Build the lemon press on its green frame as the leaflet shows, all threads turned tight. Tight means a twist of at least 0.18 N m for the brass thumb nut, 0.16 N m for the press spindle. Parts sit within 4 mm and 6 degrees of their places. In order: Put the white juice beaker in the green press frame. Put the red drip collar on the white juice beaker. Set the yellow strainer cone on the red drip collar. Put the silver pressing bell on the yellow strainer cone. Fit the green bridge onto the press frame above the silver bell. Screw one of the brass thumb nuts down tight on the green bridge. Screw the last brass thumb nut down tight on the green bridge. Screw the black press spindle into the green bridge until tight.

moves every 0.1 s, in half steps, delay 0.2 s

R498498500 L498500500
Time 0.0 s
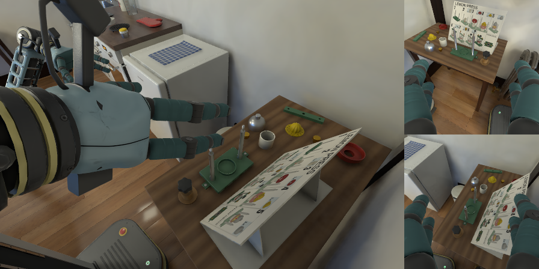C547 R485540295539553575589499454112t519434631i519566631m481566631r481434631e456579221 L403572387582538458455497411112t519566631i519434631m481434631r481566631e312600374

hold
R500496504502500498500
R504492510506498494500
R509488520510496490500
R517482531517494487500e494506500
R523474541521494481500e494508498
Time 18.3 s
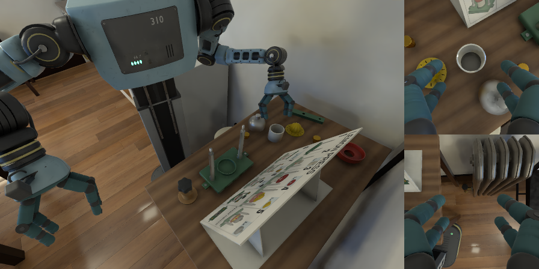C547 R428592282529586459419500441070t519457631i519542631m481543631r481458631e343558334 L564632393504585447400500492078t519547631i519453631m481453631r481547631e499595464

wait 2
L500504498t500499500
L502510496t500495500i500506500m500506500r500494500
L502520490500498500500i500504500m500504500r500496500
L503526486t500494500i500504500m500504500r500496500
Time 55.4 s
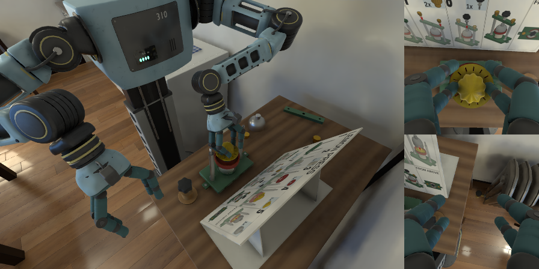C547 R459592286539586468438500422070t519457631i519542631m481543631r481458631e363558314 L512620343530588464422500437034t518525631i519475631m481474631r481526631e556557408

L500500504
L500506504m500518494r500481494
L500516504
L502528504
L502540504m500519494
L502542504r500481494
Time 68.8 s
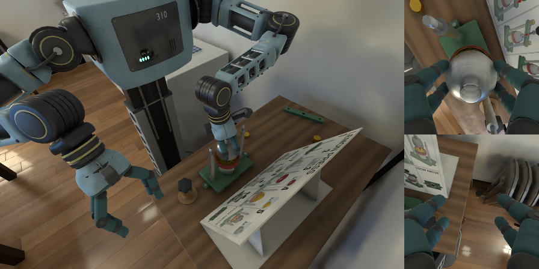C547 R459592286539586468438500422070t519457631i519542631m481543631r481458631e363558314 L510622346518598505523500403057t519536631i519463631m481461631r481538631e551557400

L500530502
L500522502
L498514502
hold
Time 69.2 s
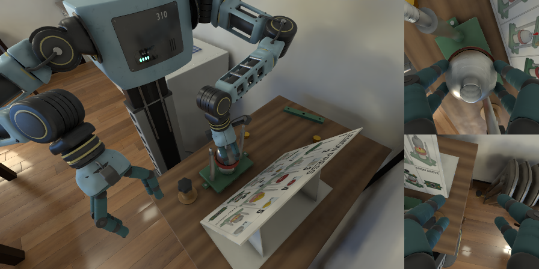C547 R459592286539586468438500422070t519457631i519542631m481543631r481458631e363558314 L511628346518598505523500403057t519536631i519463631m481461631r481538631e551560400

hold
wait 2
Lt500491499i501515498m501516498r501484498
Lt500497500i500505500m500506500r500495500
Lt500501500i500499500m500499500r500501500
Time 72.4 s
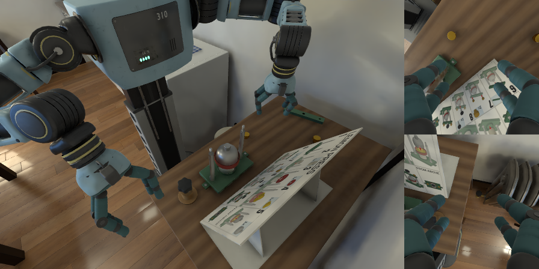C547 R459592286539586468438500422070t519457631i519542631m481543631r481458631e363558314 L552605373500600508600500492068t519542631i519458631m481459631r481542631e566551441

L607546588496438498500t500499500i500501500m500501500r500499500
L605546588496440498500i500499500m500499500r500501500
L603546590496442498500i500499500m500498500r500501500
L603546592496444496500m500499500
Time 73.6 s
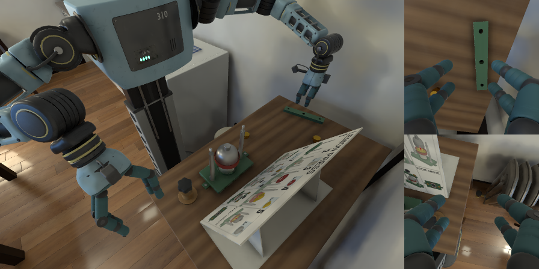C547 R459592286539586468438500422070t519457631i519542631m481543631r481458631e363558314 L602631415499600500564500577052t519535630i519466631m481467631r481534631e558549472

hold
hold
hold
hold
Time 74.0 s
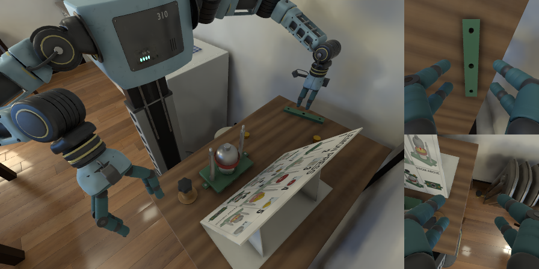C547 R459592286539586468438500422070t519457631i519542631m481543631r481458631e363558314 L605637417500600500560500580056t519536631i519464631m481464631r481536631e559551470

hold
L498498500
L496498498
hold
L496498498
hold
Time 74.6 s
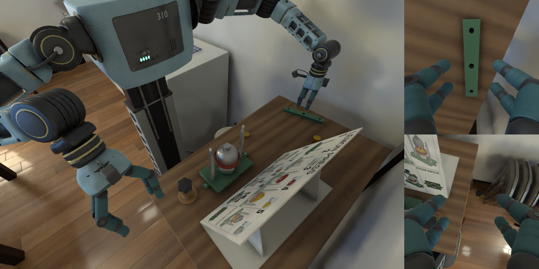C547 R459592286539586468438500422070t519457631i519542631m481543631r481458631e363558314 L604637417500600500560500580056t519536631i519464631m481464631r481536631e559551470

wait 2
L498504502t500498500i500504500m500504500r500496500
L498510502t500493499i500511499m500511499r500489499
L498522502500498500500t500495500i500505500m500505500r500495500e504500490
L498530502t500496500i500505500m500505500r500495500
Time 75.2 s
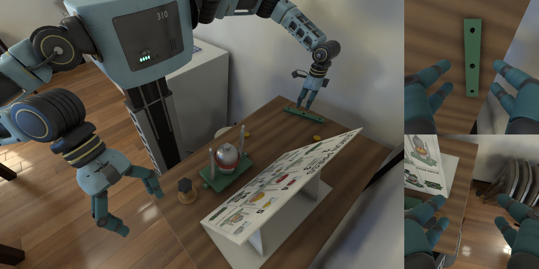C547 R459592286539586468438500422070t519457631i519542631m481543631r481458631e363558314 L604637417500600500560500580054t519535631i519465631m481466631r481535631e559551470

L498538502t500490499i500513498m500513498r500487498
L498542504t500498500i500503500m500503500r500497500
L496544504t500492498i500511498m500511498r500489498
L498542504t500502500i500496501m500496501r500504501
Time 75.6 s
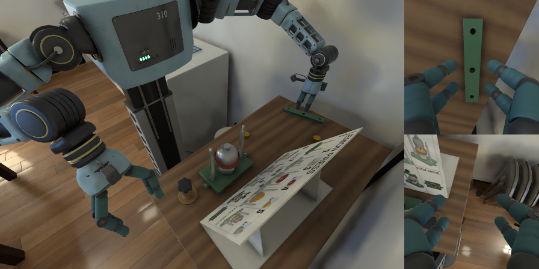C547 R459592286539586468438500422070t519457631i519542631m481543631r481458631e363558314 L604642417500600500559500581034t519526631i519476630m481476630r481524630e559552469

L496540502
L498536502t500503501
L498528502
L498520502
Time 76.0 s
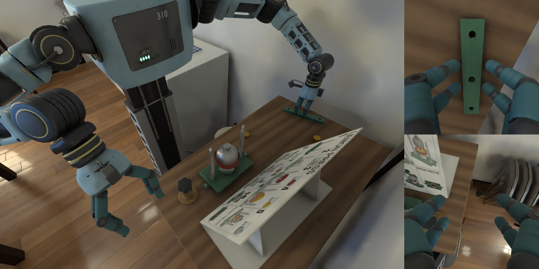C547 R459592286539586468438500422070t519457631i519542631m481543631r481458631e363558314 L604650418500600500559500580035t519527630i519475631m481475630r481525631e560554466

hold
hold
hold
Lt500494500i500506500m500505500r500495500
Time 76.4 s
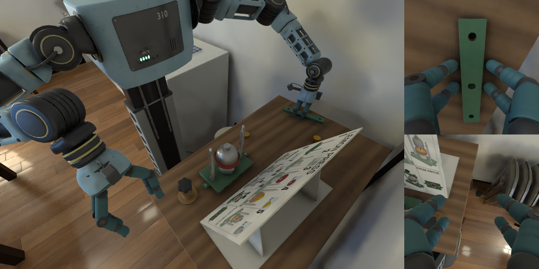C547 R459592286539586468438500422070t519457631i519542631m481543631r481458631e363558314 L604653418500600500559500580037t519527631i519473631m481474631r481526631e560556465

Lt500488500i500511500m500511500r500489500
Lt500496500i500503500m500503500r500497500
Lt500496499i500507498m500507498r500493498
Lt500491496i500517493m500516494r500484494
Lt500484493i500526488m500525489r500475489
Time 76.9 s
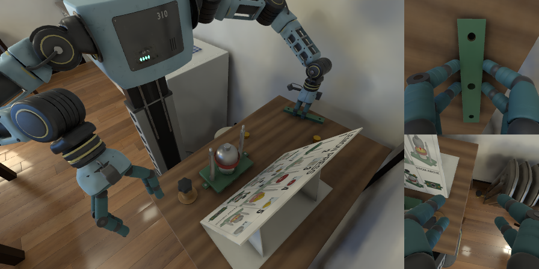C547 R459592286539586468438500422070t519457631i519542631m481543631r481458631e363558314 L604653418500600500559500580028t519521631i519478631m481478631r481522631e560556465

Lt500485494i500525490m500524490r500476490
Li500524490
L498498500
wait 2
L498492502
L496480500
L488454494500506500500
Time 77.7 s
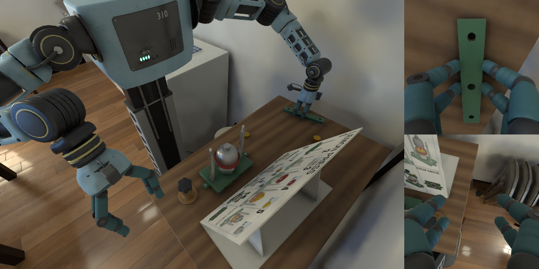C547 R459592286539586468438500422070t519457631i519542631m481543631r481458631e363558314 L604653418500600500559500581024t519520630i519480630m481480630r481520630e560556465

L475428483498512500500
L453410466498524500500
L432406451500534500500
L418410443500544500500
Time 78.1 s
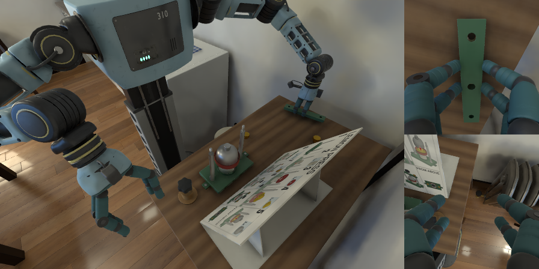C547 R460592286539586468438500422070t519457631i519542631m481543631r481458631e363558314 L603648417500600500561500579024t519520630i519480630m481480630r481520630e560554467

L412418437500548500500
L410426437500548500500
L412430437500548500500
L410434437500548502500
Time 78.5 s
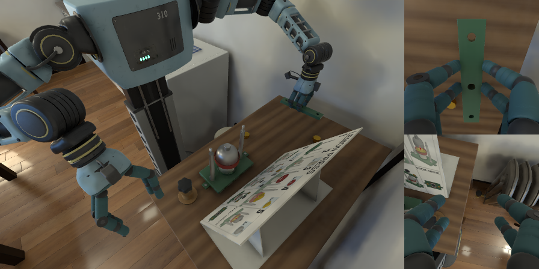C547 R459592286539586468438500422070t519457631i519542631m481543631r481458631e363558314 L591633408500600500577500564024t519520630i519480630m481480630r481520630e558549471

L410436437500548502500
L410440437500548502500
L410440439500548500500
L412442439500548500500
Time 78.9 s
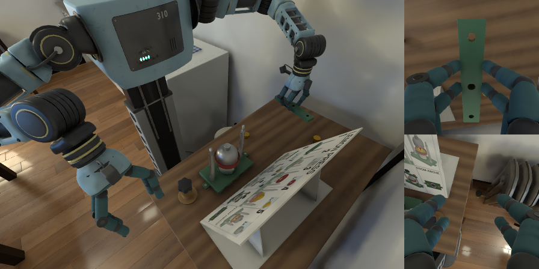C547 R459592286539586468438500422070t519457631i519542631m481543631r481458631e363558314 L577623398500600500591500541024t519520630i519480630m481480630r481520630e559548470

L412446441500548500500e520500449
L412448441500548502500
L412450443500548502500
L412452445500548502500
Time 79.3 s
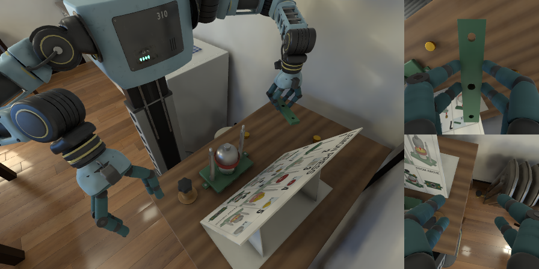C547 R459592286539586468438500422070t519457631i519542631m481543631r481458631e363558314 L562613388501600500599499515024t519520630i519480630m481480630r481520630e562549464

L412456445500548500500
L414460447500548500500
L414462447498548500500
L414466449498548502500
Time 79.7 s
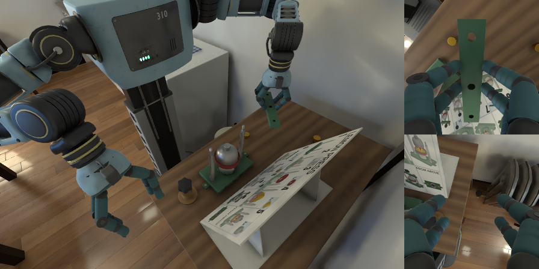C547 R459592286539586468438500422070t519457631i519542631m481543631r481458631e363558314 L548606378500600500599500488024t519520630i519480630m481480630r481520630e565550453

L414470449498548502500e501498412
L414476451500548500500e497494408
L414482451500546500500
L414486453500546500500
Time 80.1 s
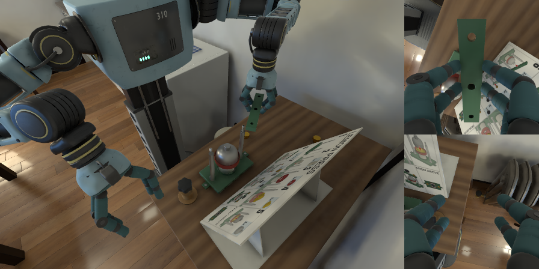C547 R459592286539586468438500422070t519457631i519542631m481543631r481458631e363558314 L534600369500600500592500462024t519520630i519480630m481480630r481520630e566550439

L414492453500548502500
L416500455498548502500
L419510459498544502500
L439518470498534500500
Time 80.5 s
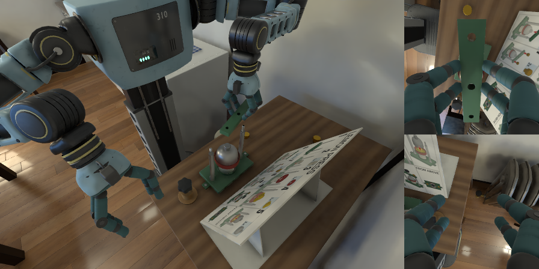C547 R459592286539586468438500422070t519457631i519542631m481543631r481458631e363558314 L520598361501600500579500438024t519520630i519480630m481480630r481520630e564550423

L461524483498522500500
L482518493
hold
hold
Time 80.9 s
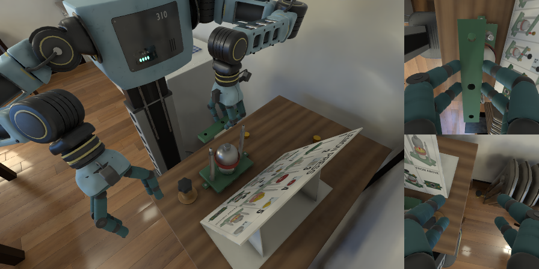C547 R459592286539586468438500422070t519457631i519542631m481543631r481458631e363558314 L509600355501600500564500423024t519520630i519480630m481480630r481520630e560551412

hold
hold
hold
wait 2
L502498504
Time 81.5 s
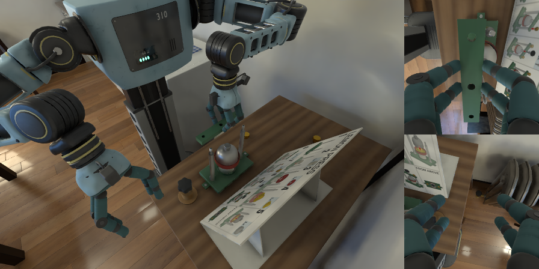C547 R459592286539586468438500422070t519457631i519542631m481543631r481458631e363558314 L508602354500600500563499422024t519520630i519480630m481480630r481520630e559552411

hold
hold
L500498504
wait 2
L504500498
L508500492
L517502483500500502500
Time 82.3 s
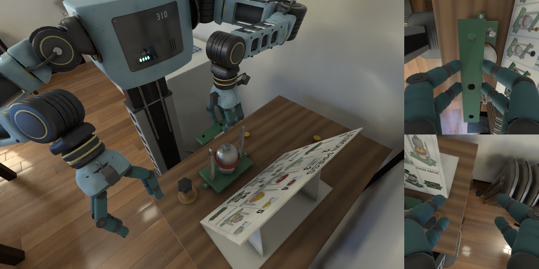C547 R459592286539586468438500422070t519457631i519542631m481543631r481458631e363558314 L508602355500600500563499422024t519520630i519480630m481480630r481520630e559552412

L523502477
L523506475t500487495
L521510481
L512514488
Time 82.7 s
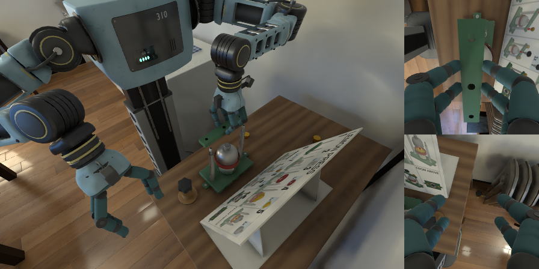C547 R459592286539586468438500422070t519457631i519542631m481543631r481458631e363558314 L511602351500600500563500422024t519520630i519480630m481480630r481520630e559552411

L506518496
L502518500
L502518502
L500514502
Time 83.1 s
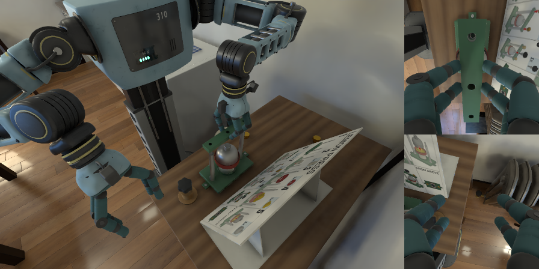C547 R459592286539586468438500422070t519457631i519542631m481543631r481458631e363558314 L513605349499600500563500422024t519520630i519480630m481480630r481520630e559553411

L500510502
hold
hold
hold
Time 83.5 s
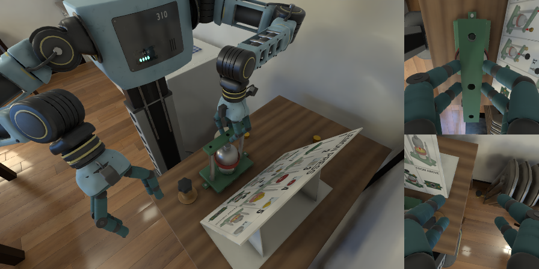C547 R459592286539586468438500422070t519457631i519542631m481543631r481458631e363558314 L513608349500600500563500422024t519520630i519480630m481480630r481520630e559554411

L500502504
L500508504
L500514504
L500520504
L500520504
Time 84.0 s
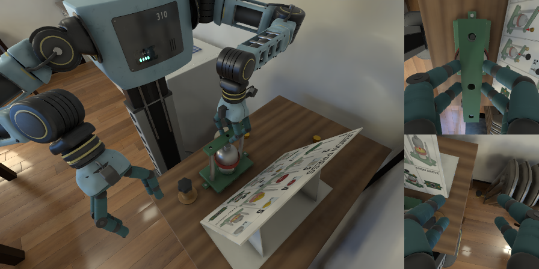C547 R459592286539586468438500422070t519457631i519542631m481543631r481458631e363558314 L513609349500600500563500422024t519520630i519480630m481480630r481520630e559555411

L500516502
L500508502
hold
hold
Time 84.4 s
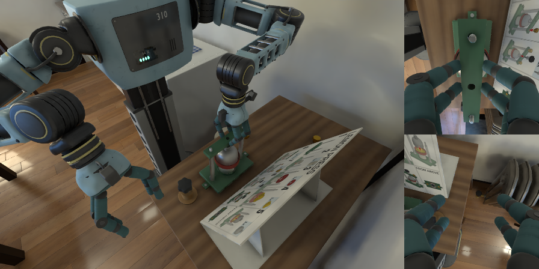C547 R459592286539586468438500422070t519457631i519542631m481543631r481458631e363558314 L513612349500600500563500422024t519520630i519480630m481480630r481520630e558556411

hold
Lt500490497i500518493m500518493r500482493
Lt500497499i500506498m500506498r500494498
Lt500501500i500499500m500499500r500501500
Lt500503500i500497500m500497500r500503500
Lt500503500i500496500m500496500r500503500
hold
Lr500502500
Lt500502500i500498500m500498500r500502500
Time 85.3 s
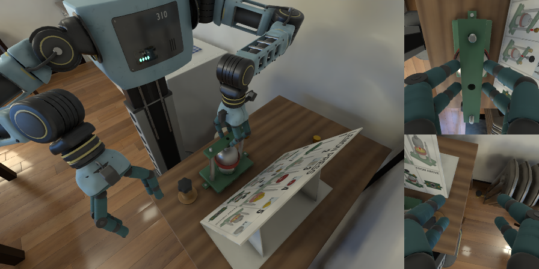C547 R459592286539586468438500422070t519457631i519542631m481543631r481458631e363558314 L513612349500600500563500422030t519523630i519477630m481477630r481523630e558556411

Lt500502501m500498501r500502501
Lt500502501i500498501
hold
Lt500501500r500501500
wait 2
L500488504
L500476504
L502450506500498500500
